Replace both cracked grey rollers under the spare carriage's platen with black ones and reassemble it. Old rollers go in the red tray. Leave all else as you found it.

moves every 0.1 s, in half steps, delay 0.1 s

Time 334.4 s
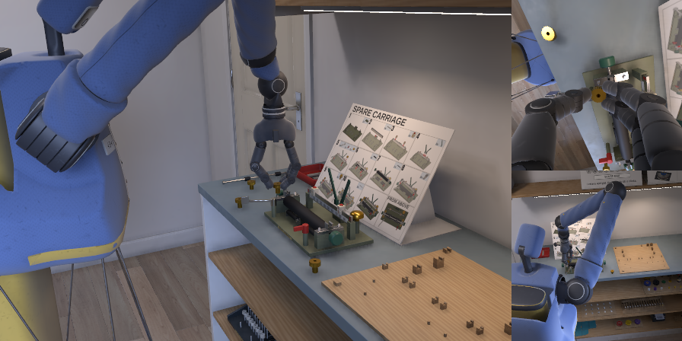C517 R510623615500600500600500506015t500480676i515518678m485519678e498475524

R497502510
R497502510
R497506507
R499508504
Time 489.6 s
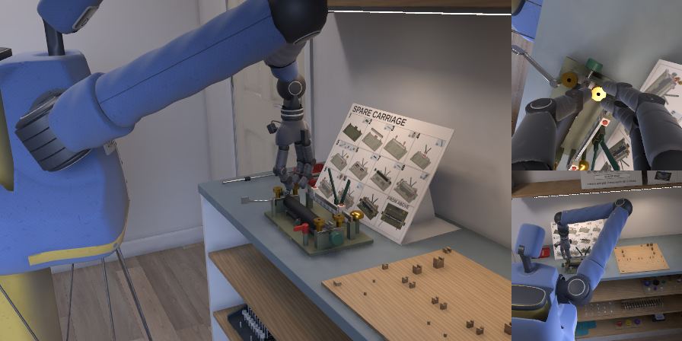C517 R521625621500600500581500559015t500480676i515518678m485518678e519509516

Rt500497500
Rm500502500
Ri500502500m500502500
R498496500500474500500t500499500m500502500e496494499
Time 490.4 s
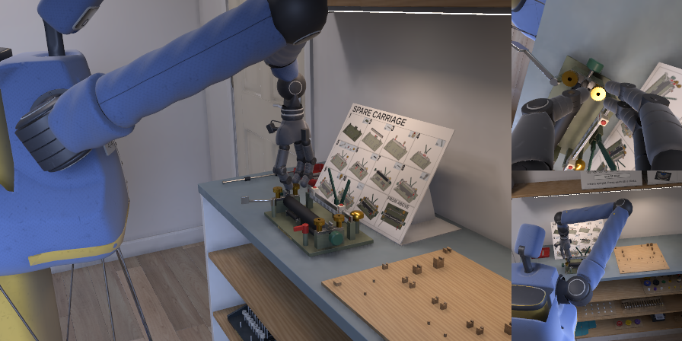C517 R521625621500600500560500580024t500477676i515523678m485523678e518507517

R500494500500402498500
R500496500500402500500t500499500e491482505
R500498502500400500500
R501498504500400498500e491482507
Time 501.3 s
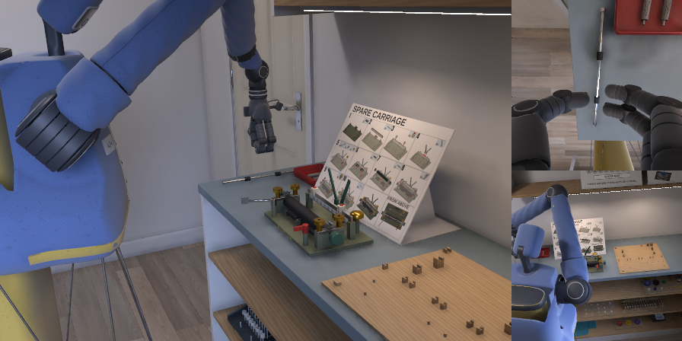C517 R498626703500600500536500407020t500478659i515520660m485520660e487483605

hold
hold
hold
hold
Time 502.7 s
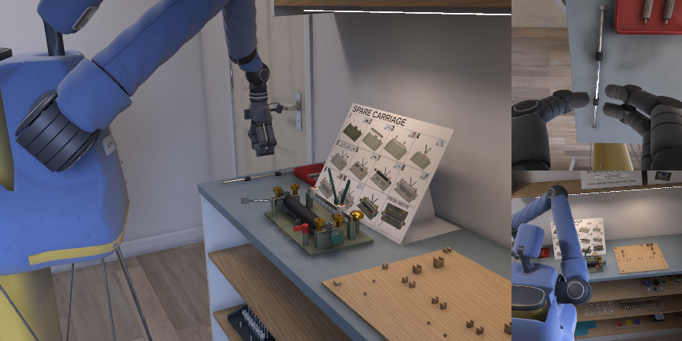C517 R498629702500600500537500407020t500478659i515520660m485520660e488484605

R502528498e528534500
R500532498e534542499
R500538498e531544504
R498542500e523540509
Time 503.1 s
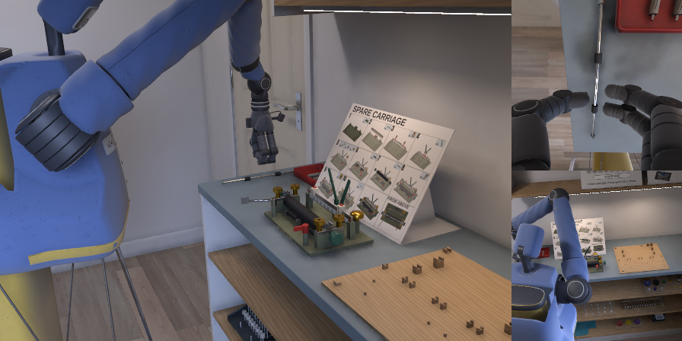C517 R499637702500600500537500407020t500478659i515520660m485520660e494492605

R498542500e527546506
R498540500e535554501
R498536498e528546500
R498520498
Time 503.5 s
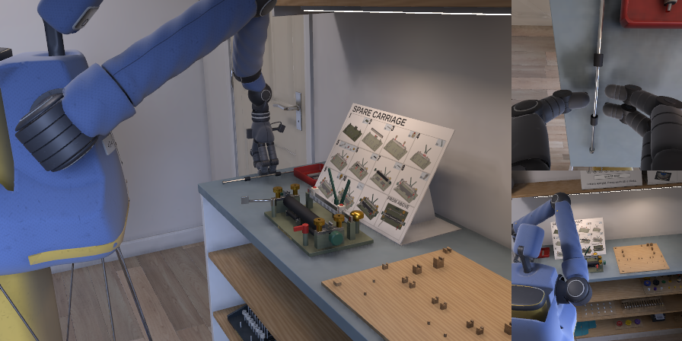C517 R499646702499600500537500407020t500478659i515520660m485520660e500501606

R498506500
hold
hold
hold
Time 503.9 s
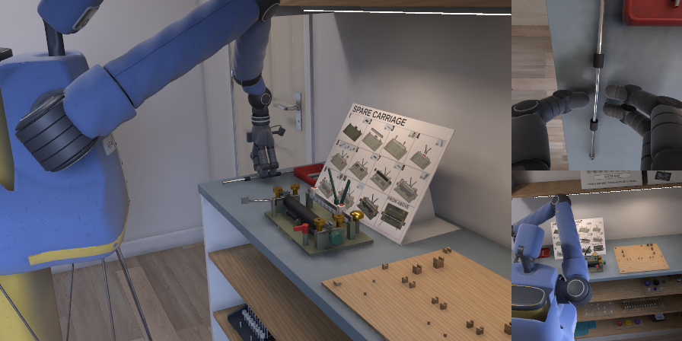C517 R499647702500600500537500407020t500478659i515520660m485520660e500502606

R498500498
R498504498
R498506500
R498506500
R498506500
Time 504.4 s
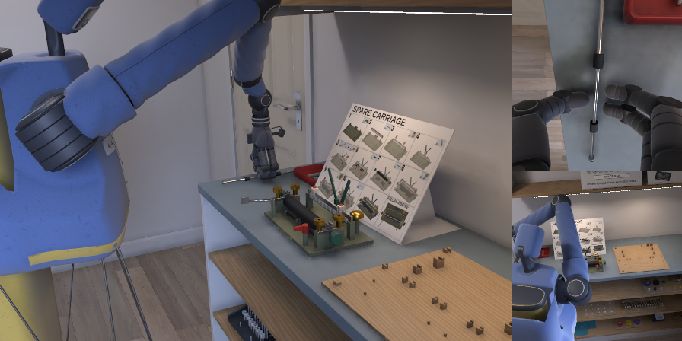C517 R499648702500600500537500407020t500478659i515520660m485520660e500503607

R498506498
hold
R498498500
hold
Rm500501500
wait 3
Rt500505500i500495500m500496500
Rm500495500
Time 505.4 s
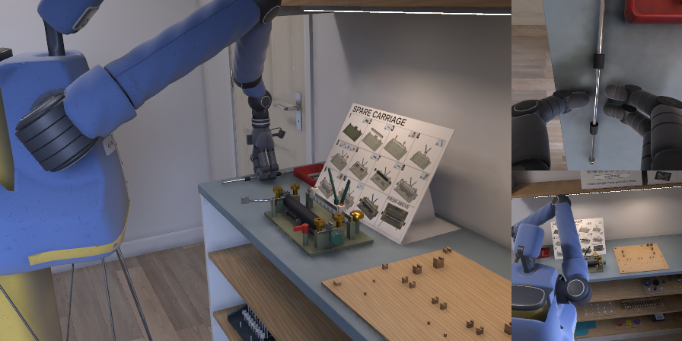C517 R499649702500600500537500407020t500478659i515520660m485521660e500503607

hold
R500500498t500503500i500495500m500495500
Rt500503500i500496500m500495500
Rt500503500i500496500
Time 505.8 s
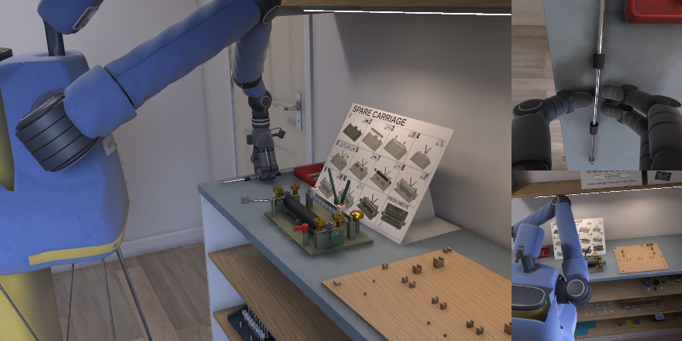C517 R499649702500600500537500407010t500483658i515515660m485516660e500503607

R498500500t500504500i500496500m500495500
Rt500504500i500496500m500495500
Rt500499500i500496500
Rt500500499i500500499m500500499
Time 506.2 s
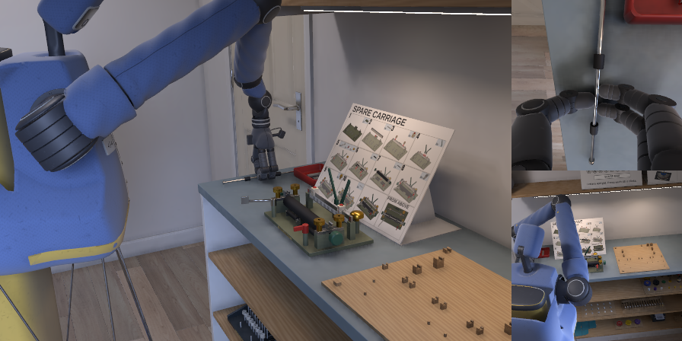C517 R499649702500600500537500407001t500487659i515511660m485510660e500503607

R498500500t500502498i500499499m500499499
Rt500505497i500499498m500499498
R498498500i500498499m500498499
Ri500497499m500497499
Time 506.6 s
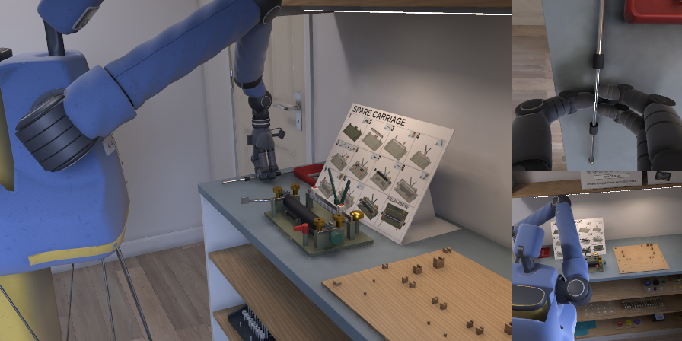C517 R499649702500600500537500407001t500486658i515510659m485510659e500503607

hold
hold
R498490500t500504499
R498482500502502498500
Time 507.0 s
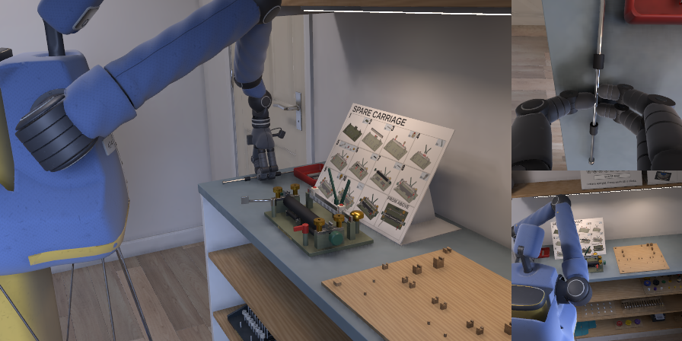C517 R499649702500600500537500407001t500487658i515510659m485510659e500503607

R498476498
R498472498500500500500i500497499m500497499
R498450498
R498428498t500504498
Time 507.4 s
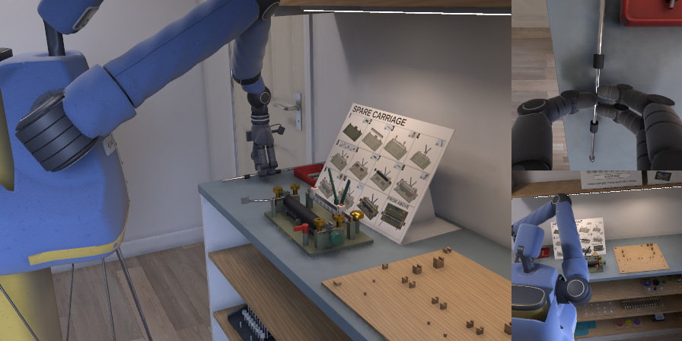C517 R499644702500600500536500407000t500488658i515509659m485509660e499499605

R499414492i500496499m500496499
R499414480500502500500
R504428461500512500500
R508454442500524500500
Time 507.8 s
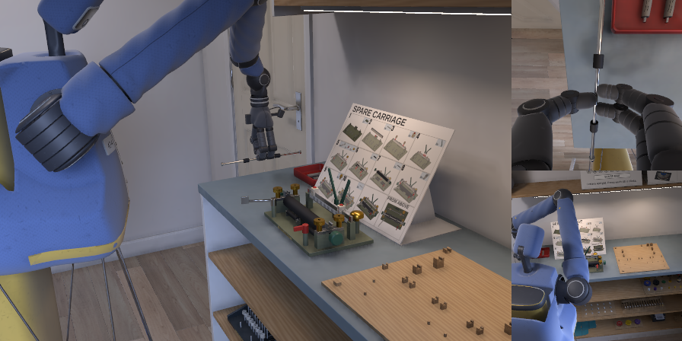C517 R499629700501600501536500407000t500488659i515509660m485509660e497491599

R510478418500532502500e525486424
R514490401498536502500
R514496391498538502500
R514498389498540500500
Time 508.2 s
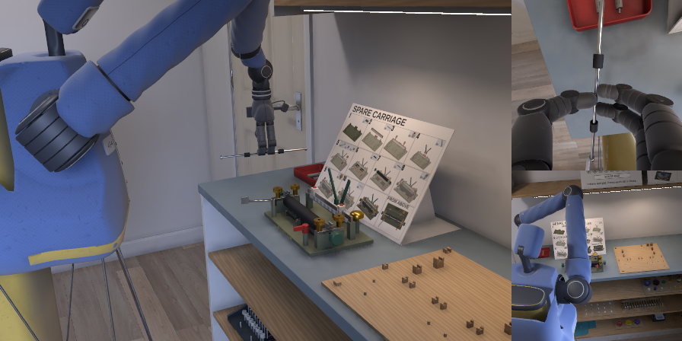C517 R501623684501600501516501401000t500488659i515509660m485509660e501486583

R514500391498540500500
R512500391498540500500e524502400
R514498391498540500500e517502396
R514498391498538500500e513502395
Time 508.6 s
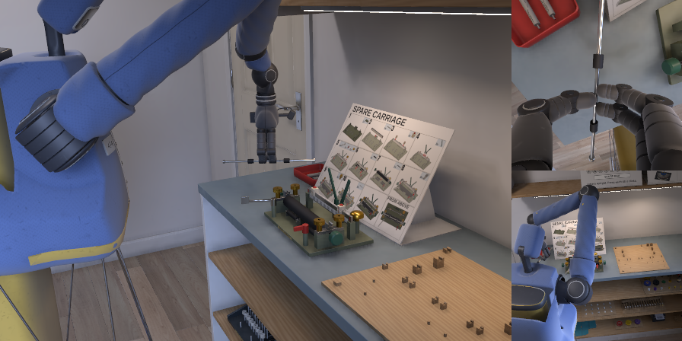C517 R505623658501600501483501401000t500488659i515509660m485509660e508487555

R515498393498538502500e511506397
R515498393498538502500e507506396
R517500394498538500500e501508397
R519500396498538500500e497510395
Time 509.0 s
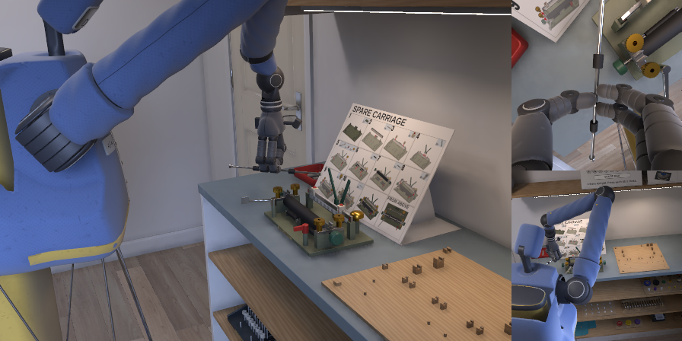C517 R508623638500600501460501408000t500488659i515509660m485509660e509487538

R523498398498538500500e493512398
R527496397498540500500e491512396
R532498398498540500500e487514399
R536496402498538500500e484516403
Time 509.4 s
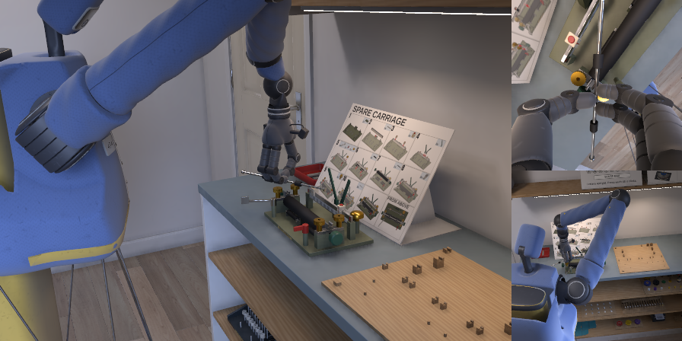C517 R514623616500600501436501423000t500488659i515509660m485509660e507489516

R540498401498538500500e480518406
R542498403498538500500e478520406
R545498407498538500500e477520414
R544498415498536500500e479520424
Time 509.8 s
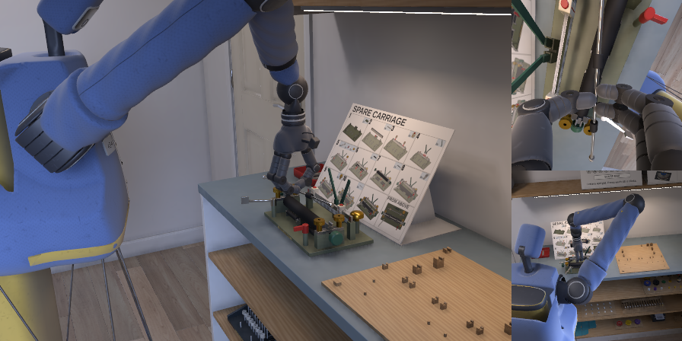C517 R523623592500600501415501447000t500488659i515509660m485509660e502494491

R537498432498528500500e481516442
R527498452498520498500
R513496476498510498500
hold
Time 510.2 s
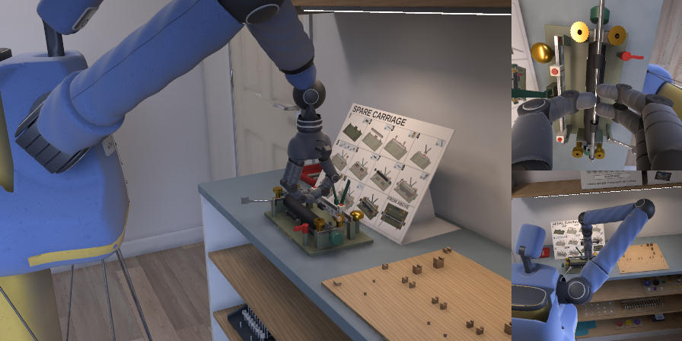C517 R530624580500600501407500462000t500488659i515509660m485509660e499496483

hold
R499498504
R499498504
R492500517
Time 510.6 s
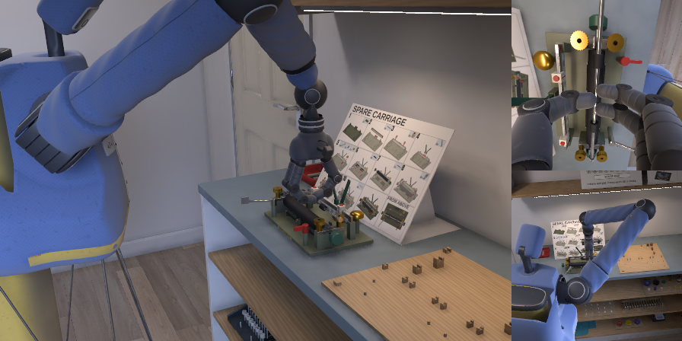C517 R531623579500600500407500464000t500488659i515509660m485509660e498496482

R487504534
R482506545
R483506547
R485508537e516502530
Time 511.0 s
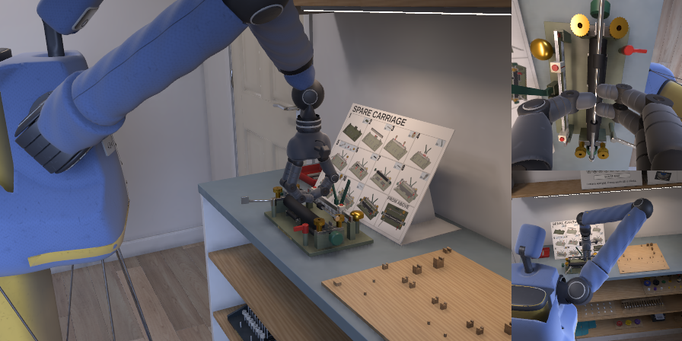C517 R529625584500600500407500464000t500488659i515509660m485509660e501496487

R489510524
R494514511
R497516505
hold
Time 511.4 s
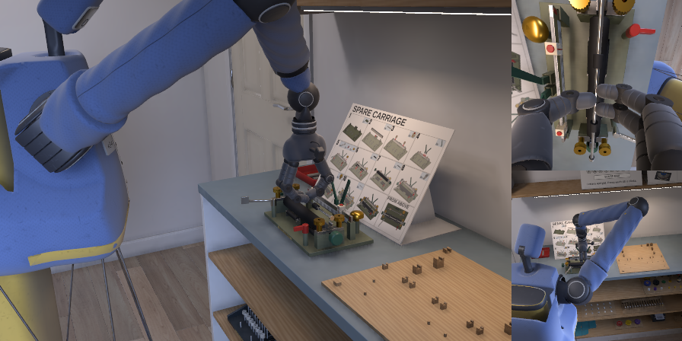C517 R527628590500600500407500464000t500488659i515509660m485509660e504497492

hold
hold
hold
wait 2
R498500502
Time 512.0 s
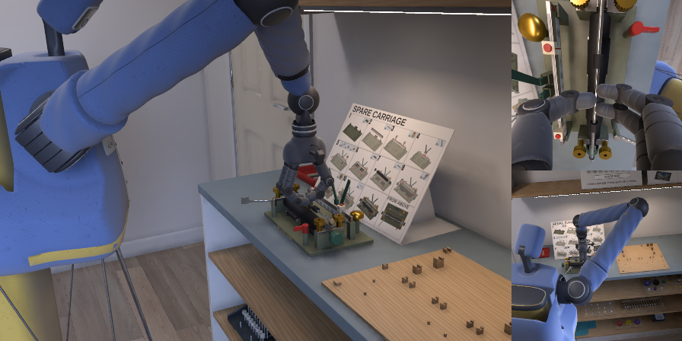C517 R527629590500600500407500464000t500488659i515509660m485509660e505497492

R498504502
R498506500
R496506501
R496506501
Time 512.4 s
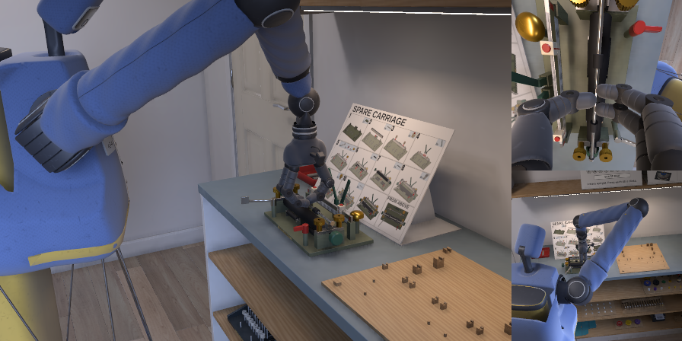C517 R527630590500600500407500464000t500488659i515509660m485509660e505498492

R498506502
R498506502
R498506502
R498496502
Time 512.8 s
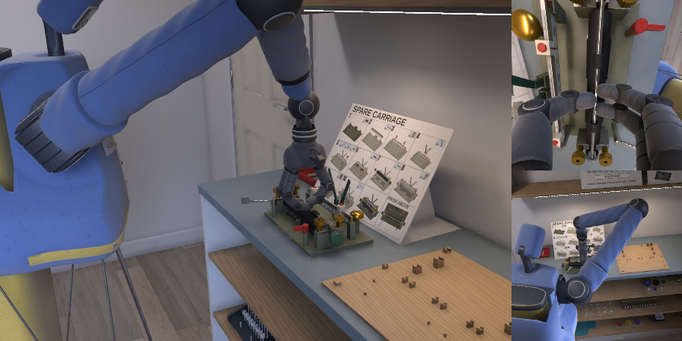C517 R527632590500600500407500464000t500488659i515509660m485509660e506499492

hold
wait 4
Rt500503498i500497498m500497498
Rt500501499i500499499m500499499
Rt500499500i500501500m500501500
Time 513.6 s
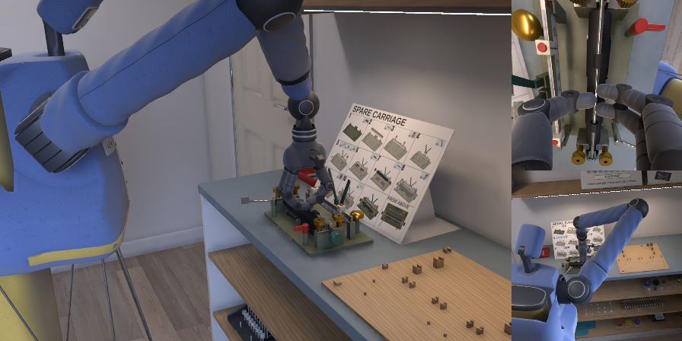C517 R527632590500600500407500464000t500488659i515509660m485509660e506499492

Rt500498500i500502500m500502500
Rt500496500i500504500m500504500
Rt500493500i500508500m500508500
Rt500492500i500510500m500510500
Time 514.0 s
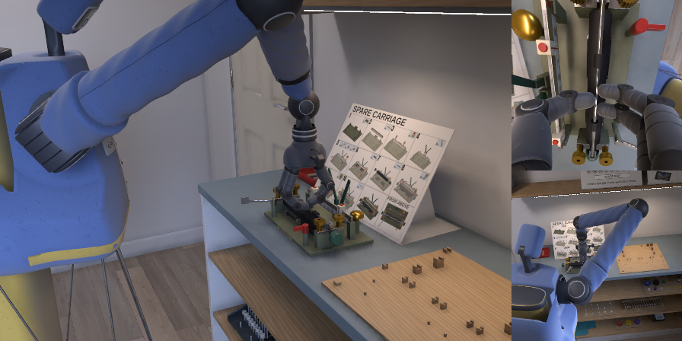C517 R527632590500600500407500464006t500484659i515513660m485513660e506499492

hold
hold
hold
hold
hold
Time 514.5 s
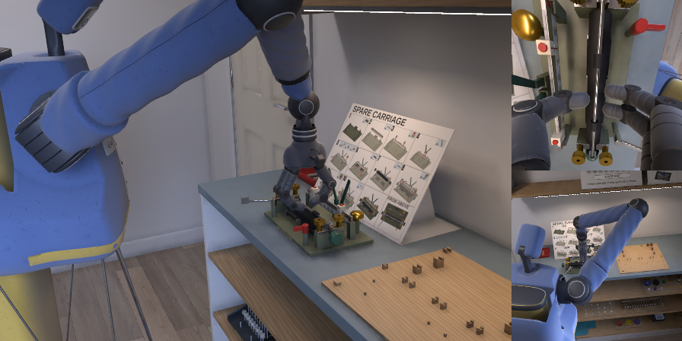C517 R527632590500600500407500464020t500478659i515520660m485520660e506499492

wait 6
R496480503
R496462503
R498444502
R496438503t500497500i500503500m500503500
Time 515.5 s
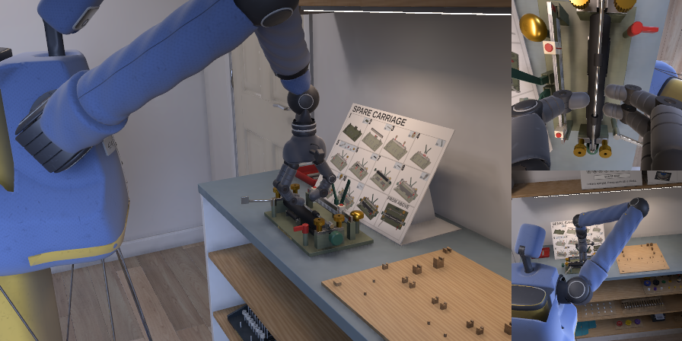C517 R527625590500600500407500464020t500478659i515520660m485520660e503496491

R490430497t500489500i500512500m500512500e470464490
R477428493t500484505i500520509m500520509
R454434487t500481514i500519516m500519516
R432448478t500480517i500520516m500520516
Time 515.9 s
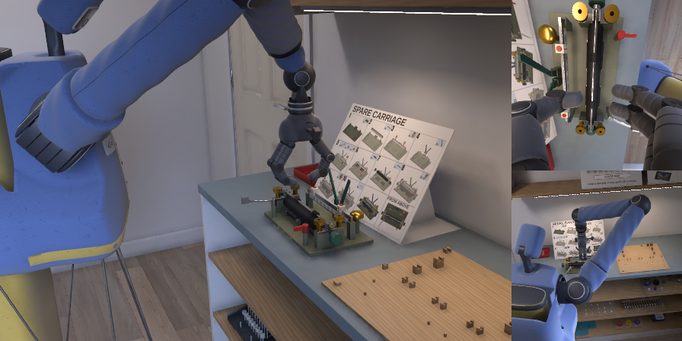C517 R523611588501600501407501464053t500463664i515538669m485538669e496489487

R419456469e457478456
R412458466t500493505e453478452
R411458469e453482452
R415462470e455486454
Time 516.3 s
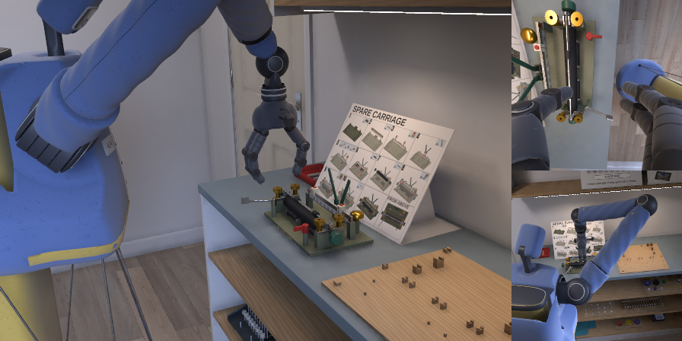C517 R505603581501600501407501464079t500449677i515550678m485550678e486484477

R432468478t500499500
R451478485t500499500
R473488494
hold
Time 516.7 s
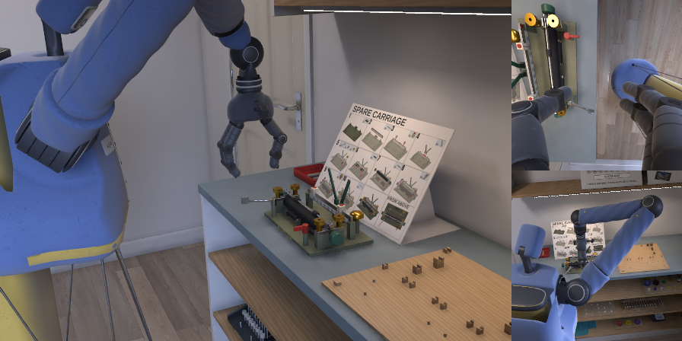C517 R495598577501600501407501464080t500448677i515550678m485550678e480481472

hold
hold
hold
hold
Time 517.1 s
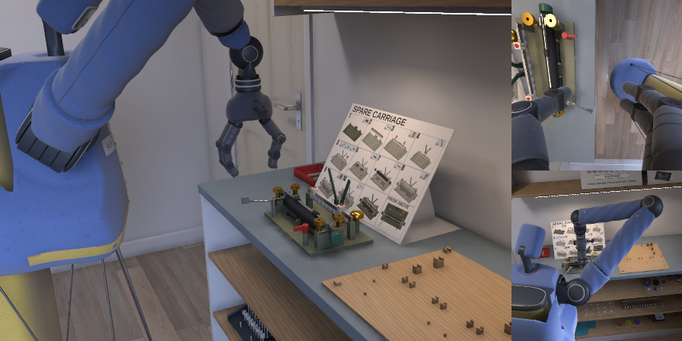C517 R495598577500600500407500464080t500448677i515550678m485550678e480481472

hold
hold
hold
hold
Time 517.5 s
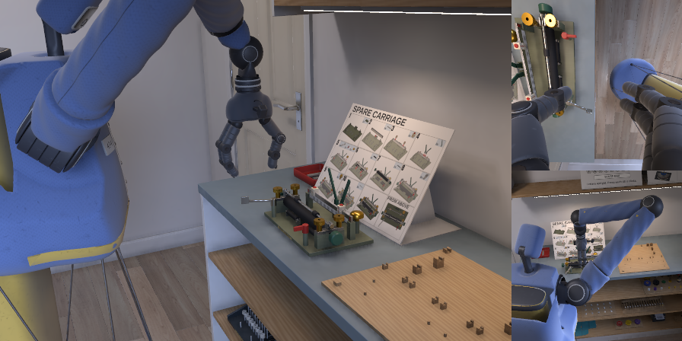C517 R495598577500600500407500464080t500448677i515550678m485550678e480481472

hold
hold
hold
hold
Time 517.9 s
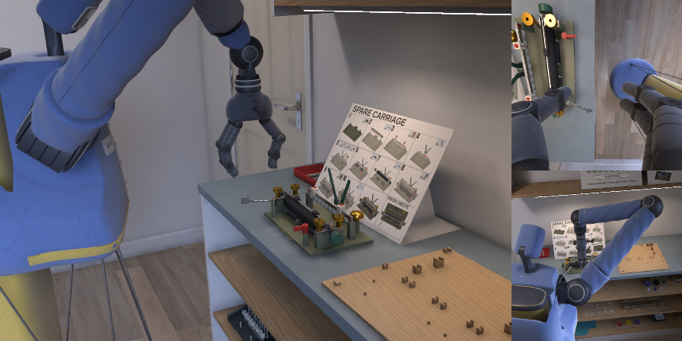C517 R495598577500600500407500464080t500448677i515550678m485550678e480481472

done
